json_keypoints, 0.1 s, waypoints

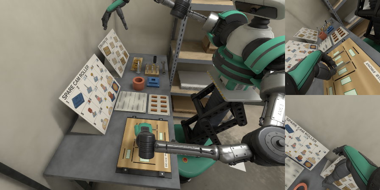R 655 -159 432, -3 1 -100, 100 0 -3, 96, tips 15 -12 123, 21 106 124, 4 106 125, -13 107 122, -28 104 102. L 480 307 80, 7 -10 -99, 2 100 -10, 0, tips 15 -39 124, 23 -52 125, 6 -51 125, -10 -43 56, -22 -42 51. Base. Camera 506 624 657, -1 -73 -68, -100 -1 3
{"right": {"points": [659.2, -160.7, 552.2, 597.5, -159.6, 434.1, 713.4, -159.2, 430.5], "thumb": [15.0, -12.0, 123.1], "index": [21.1, 105.6, 124.2], "middle": [3.9, 106.3, 125.3], "ring": [-12.5, 106.7, 121.6], "little": [-28.2, 104.4, 102.2]}, "left": {"points": [471.8, 318.7, 199.0, 480.0, 316.9, 78.8, 479.7, 297.0, 80.8], "thumb": [15.2, -39.4, 123.5], "index": [23.4, -51.6, 125.0], "middle": [6.0, -51.4, 125.0], "ring": [-9.7, -42.5, 56.0], "little": [-22.1, -42.0, 50.7]}, "base": [0.0, 0.0, 0.000]}

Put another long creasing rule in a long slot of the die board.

{"right": {"points": [658.5, -160.5, 552.4, 597.2, -159.4, 434.1, 713.2, -159.2, 430.9]}, "left": {"points": [467.4, 338.4, 181.7, 475.3, 336.8, 61.5, 473.8, 316.7, 63.4], "thumb": [17.3, -54.8, 117.8], "index": [21.5, -43.9, 121.8], "middle": [5.4, -44.2, 121.0], "ring": [-9.8, -42.3, 56.3], "little": [-21.8, -42.1, 50.5]}, "base": [0.1, -0.2, 0.000]}
